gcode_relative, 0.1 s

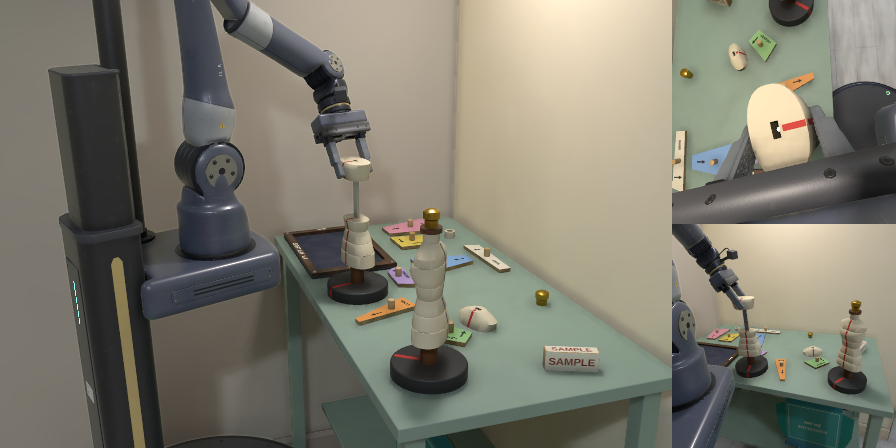R 324 -121 276, -4 -53 -85, -100 7 0, 56. Base. Camera -508 -1314 638, 52 79 -31, 83 -56 -2

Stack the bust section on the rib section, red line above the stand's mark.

G91 G1 X-0.1 Y-0.1 Z-13.3 A0.0 B0.0 C0.0 S49.8
